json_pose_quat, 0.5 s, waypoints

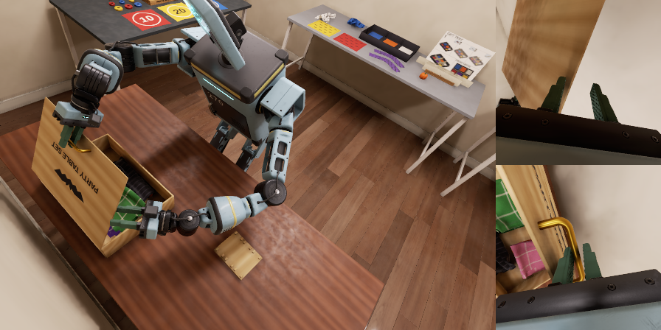R 717 -85 341, 60 -1 -80, 80 0 60, 16. L 737 153 235, 66 -74 10, 72 67 21, 41. Base. Camera 868 588 1005, -57 -29 -76, -63 75 19
{"right": {"position": [0.717, -0.085, 0.341], "rotation": [0.226, 0.672, 0.671, 0.217], "gripper": 0.016}, "left": {"position": [0.737, 0.153, 0.235], "rotation": [0.705, 0.339, 0.579, -0.229], "gripper": 0.041}, "base": [0.000, 0.000, 0.000]}

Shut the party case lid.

{"right": {"position": [0.718, -0.085, 0.341], "rotation": [0.227, 0.672, 0.671, 0.218]}, "left": {"position": [0.738, 0.177, 0.236], "rotation": [0.706, 0.338, 0.579, -0.229]}, "base": [0.000, 0.001, 0.000]}
